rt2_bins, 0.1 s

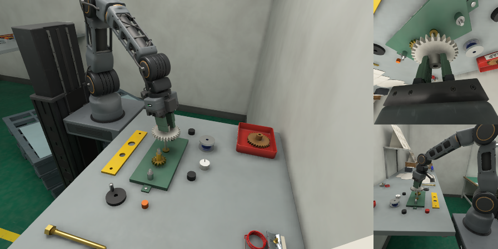R 432 -213 121, 23 -11 -97, 41 91 0, 23. Base. Camera 621 -750 482, -19 83 -53, 97 25 5

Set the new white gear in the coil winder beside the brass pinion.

0 128 128 126 128 128 128 255 128 128 128
